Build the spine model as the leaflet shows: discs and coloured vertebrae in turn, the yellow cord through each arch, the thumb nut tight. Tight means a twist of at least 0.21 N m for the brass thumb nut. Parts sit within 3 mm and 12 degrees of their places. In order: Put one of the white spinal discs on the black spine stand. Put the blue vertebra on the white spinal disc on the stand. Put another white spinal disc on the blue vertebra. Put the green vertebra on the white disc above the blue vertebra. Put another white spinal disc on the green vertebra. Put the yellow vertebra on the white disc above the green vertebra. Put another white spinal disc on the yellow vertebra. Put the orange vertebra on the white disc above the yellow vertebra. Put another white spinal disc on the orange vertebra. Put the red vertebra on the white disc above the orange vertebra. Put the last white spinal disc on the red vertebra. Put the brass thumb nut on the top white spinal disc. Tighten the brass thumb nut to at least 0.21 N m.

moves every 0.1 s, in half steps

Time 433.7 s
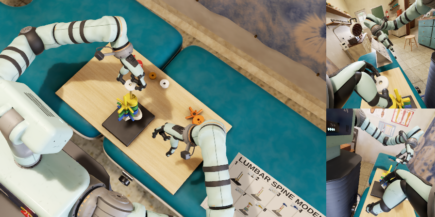C567 R503832359461588472441500581039t513504605i513575605m505536563e537816284 L478830406482590461410500543021t514485591i514440591m505464559e398818441

L496498501m500500499
L496500503
L496502503i500503499
L498502500
L498502500
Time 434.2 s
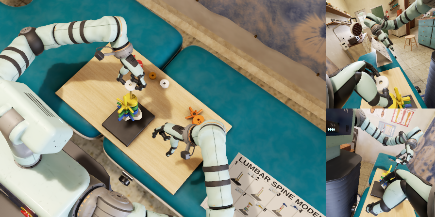C567 R503832359461588472441500581039t513504605i513575605m505536563e537816284 L478830406482590461410500543020t515484591i514440592m505464558e398819441

L498504498
L498504498
L498504498
L496504499
L496506501
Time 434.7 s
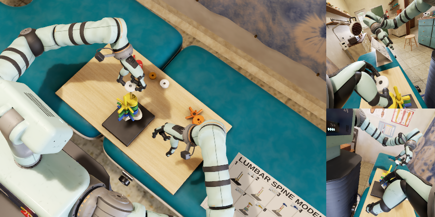C567 R503832359461588472441500581039t513504605i513575605m505536563e537816284 L478832406482590461410500543020t515484591i514440592m505464558e398820440

L498510500
L498514498
L498520498
L498526498
L498534498
